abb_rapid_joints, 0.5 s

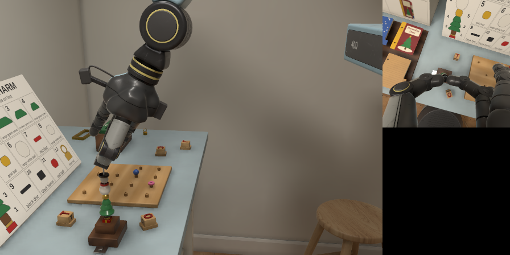R joints -8 42 3 126 15 -17 74, 683 101 974, 47 4 -88, 15 -99 4, 5, tips 0 -17 158, 30 110 168, 0 11 160, -30 111 168. Torso joints 679. Base. Camera 482 778 1261, 4 -95 -31, -100 -4 0
MoveAbsJ [-7.8,42.1,3.1,126.3,15.4,-16.9,74.1], vmax, fine, tool0;
g_MoveTo 5.0;
Set_thumb [0.0,-17.1,158.4];
Set_index [30.3,110.2,167.8];
Set_middle [0.0,11.2,160.2];
Set_ring [-30.3,110.6,167.6];
Set_torso [678.9];
Set_base [0.0,0.0,0.0];

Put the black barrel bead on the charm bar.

MoveAbsJ [-7.3,43.8,3.5,125.9,15.1,-18.2,74.2], vmax, fine, tool0;
g_MoveTo 0.0;
Set_thumb [0.0,-14.2,157.0];
Set_index [30.3,110.3,167.7];
Set_middle [0.0,7.1,158.2];
Set_ring [-30.3,110.5,167.7];
